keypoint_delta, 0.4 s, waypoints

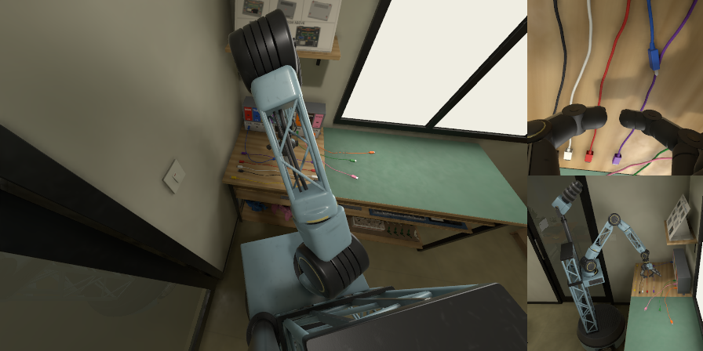R 134 798 673, 13 99 5, -4 -4 100, 13, tips 0 -22 156, 30 122 158, 0 15 156, -30 123 159. Base. Camera 1627, 0 82 58, 100 0 0

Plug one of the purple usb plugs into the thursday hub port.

R603491524498500506506501483t500504500i500500501m500496500r500501499 B500500500
